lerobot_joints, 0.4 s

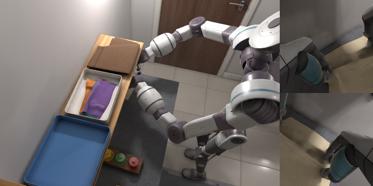R joints 59 46 -80 81 34 -42 59, 757 -292 21, 2 4 -100, 100 -4 2, 26, tips 21 34 153, 30 81 154, 5 82 154. L joints 40 3 -46 74 -4 -61 48, 769 -112 47, 14 -5 -99, -99 4 -14, 0, tips 20 -48 151, 30 -58 153, 7 -55 151. Torso joints 569. Base. Camera 420 898 1522, 10 -57 -82, -97 -23 4
{"right_j1.pos": 59.4, "right_j2.pos": 46.4, "right_j3.pos": -79.9, "right_j4.pos": 81.1, "right_j5.pos": 34.0, "right_j6.pos": -42.1, "right_j7.pos": 58.9, "right_grip.pos": 22, "right_thumb_x.pos": 21.5, "right_thumb_y.pos": 34.5, "right_thumb_z.pos": 153.0, "right_index_x.pos": 29.6, "right_index_y.pos": 80.6, "right_index_z.pos": 154.3, "right_middle_x.pos": 5.4, "right_middle_y.pos": 81.6, "right_middle_z.pos": 154.4, "left_j1.pos": 40.5, "left_j2.pos": 3.5, "left_j3.pos": -46.3, "left_j4.pos": 73.9, "left_j5.pos": -3.5, "left_j6.pos": -61.0, "left_j7.pos": 47.5, "left_grip.pos": 0, "left_thumb_x.pos": 20.4, "left_thumb_y.pos": -47.5, "left_thumb_z.pos": 151.2, "left_index_x.pos": 30.4, "left_index_y.pos": -57.8, "left_index_z.pos": 153.3, "left_middle_x.pos": 6.7, "left_middle_y.pos": -54.6, "left_middle_z.pos": 151.4, "t1.pos": 568.8, "forward.pos": 0.0, "left.pos": 0.0, "turn_left.pos": 0.0}

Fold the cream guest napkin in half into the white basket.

{"right_j1.pos": 59.2, "right_j2.pos": 46.1, "right_j3.pos": -79.8, "right_j4.pos": 80.6, "right_j5.pos": 33.9, "right_j6.pos": -41.8, "right_j7.pos": 58.9, "right_grip.pos": 21, "right_thumb_x.pos": 21.4, "right_thumb_y.pos": 35.4, "right_thumb_z.pos": 153.0, "right_index_x.pos": 29.6, "right_index_y.pos": 80.7, "right_index_z.pos": 154.3, "right_middle_x.pos": 6.5, "right_middle_y.pos": 80.1, "right_middle_z.pos": 154.3, "left_j1.pos": 40.6, "left_j2.pos": 3.5, "left_j3.pos": -46.3, "left_j4.pos": 73.7, "left_j5.pos": -3.5, "left_j6.pos": -61.0, "left_j7.pos": 47.4, "left_grip.pos": 0, "left_thumb_x.pos": 24.5, "left_thumb_y.pos": -71.2, "left_thumb_z.pos": 141.4, "left_index_x.pos": 28.5, "left_index_y.pos": -40.7, "left_index_z.pos": 145.3, "left_middle_x.pos": 6.3, "left_middle_y.pos": -50.8, "left_middle_z.pos": 149.3, "t1.pos": 568.5, "forward.pos": 0.0, "left.pos": -0.1, "turn_left.pos": 0.0}
